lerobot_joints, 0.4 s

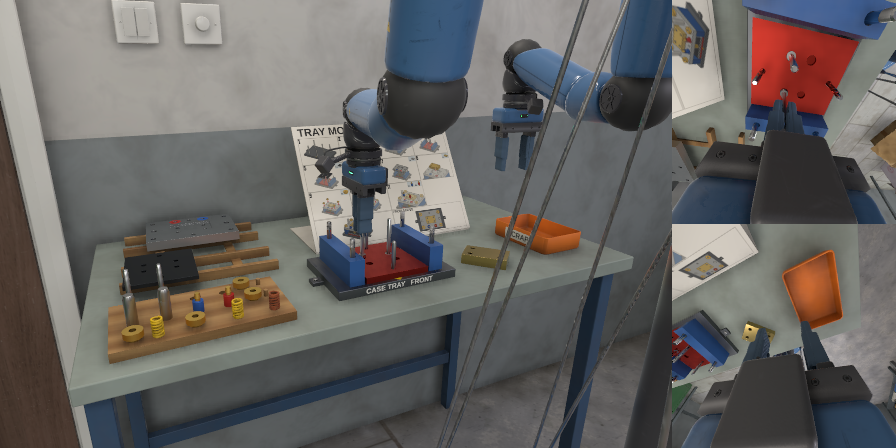R joints 28 -6 114 0 -109 0, 355 -361 186, -1 0 -100, -47 -88 0, 47. L joints -30 10 80 0 -90 -75, 444 6 98, 0 0 -100, -96 26 0, 7. Torso joints 845. Base. Camera -195 578 384, 75 -59 -31, -62 -78 -1
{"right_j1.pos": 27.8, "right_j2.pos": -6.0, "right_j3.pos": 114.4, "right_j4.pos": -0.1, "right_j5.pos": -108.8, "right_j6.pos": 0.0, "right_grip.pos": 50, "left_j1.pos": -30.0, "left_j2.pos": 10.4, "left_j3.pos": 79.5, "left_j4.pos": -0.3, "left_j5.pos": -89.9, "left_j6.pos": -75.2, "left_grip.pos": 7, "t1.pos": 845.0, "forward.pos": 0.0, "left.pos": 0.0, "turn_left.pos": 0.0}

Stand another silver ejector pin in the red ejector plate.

{"right_j1.pos": 27.8, "right_j2.pos": -6.0, "right_j3.pos": 114.4, "right_j4.pos": -0.1, "right_j5.pos": -108.8, "right_j6.pos": 0.0, "right_grip.pos": 50, "left_j1.pos": -30.0, "left_j2.pos": 10.6, "left_j3.pos": 77.8, "left_j4.pos": -0.3, "left_j5.pos": -88.3, "left_j6.pos": -75.3, "left_grip.pos": 0, "t1.pos": 845.0, "forward.pos": 0.1, "left.pos": 0.1, "turn_left.pos": 0.0}
